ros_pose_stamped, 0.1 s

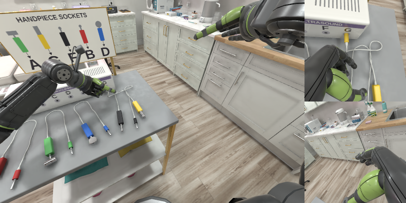R 443 -275 1216, 80 32 -50, 42 -90 8, 96, tips 15 -12 123, 21 106 124, 4 106 125, -13 107 122, -28 104 102. L 585 68 947, -6 -79 -61, -79 -34 51, 32, tips 15 -13 124, 15 -76 126, 7 -44 74, -10 -40 66, -22 -39 59. Base. Camera 102 -20 1306, 70 -17 -69, -23 -97 0
right_pose: {position: {x: 0.4435, y: -0.2748, z: 1.2159}, orientation: {x: -0.840, y: -0.206, z: -0.496, w: 0.071}}
right_gripper: {position: 0.0960}
right_thumb: {thumb_x: 0.0149, thumb_y: -0.0120, thumb_z: 0.1231}
right_index: {index_x: 0.0211, index_y: 0.1057, index_z: 0.1242}
right_middle: {middle_x: 0.0039, middle_y: 0.1063, middle_z: 0.1253}
right_ring: {ring_x: -0.0126, ring_y: 0.1067, ring_z: 0.1216}
right_little: {little_x: -0.0282, little_y: 0.1044, little_z: 0.1022}
left_pose: {position: {x: 0.5853, y: 0.0678, z: 0.9473}, orientation: {x: 0.800, y: -0.407, z: 0.170, w: 0.408}}
left_gripper: {position: 0.0319}
left_thumb: {thumb_x: 0.0152, thumb_y: -0.0129, thumb_z: 0.1244}
left_index: {index_x: 0.0151, index_y: -0.0757, index_z: 0.1255}
left_middle: {middle_x: 0.0065, middle_y: -0.0438, middle_z: 0.0740}
left_ring: {ring_x: -0.0101, ring_y: -0.0402, ring_z: 0.0662}
left_little: {little_x: -0.0216, little_y: -0.0390, little_z: 0.0592}
base: {forward: 0.0000, left: 0.0000, turn_left: 0.000}

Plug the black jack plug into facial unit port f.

right_pose: {position: {x: 0.4435, y: -0.2745, z: 1.2160}, orientation: {x: -0.840, y: -0.206, z: -0.496, w: 0.071}}
left_pose: {position: {x: 0.5647, y: 0.0515, z: 0.9472}, orientation: {x: 0.733, y: -0.525, z: 0.153, w: 0.404}}
left_gripper: {position: 0.0183}
left_thumb: {thumb_x: 0.0152, thumb_y: -0.0227, thumb_z: 0.1244}
left_index: {index_x: 0.0150, index_y: -0.0676, index_z: 0.1255}
left_middle: {middle_x: 0.0065, middle_y: -0.0438, middle_z: 0.0733}
left_ring: {ring_x: -0.0102, ring_y: -0.0400, ring_z: 0.0655}
left_little: {little_x: -0.0215, little_y: -0.0394, little_z: 0.0591}
base: {forward: 0.0002, left: 0.0000, turn_left: 0.000}
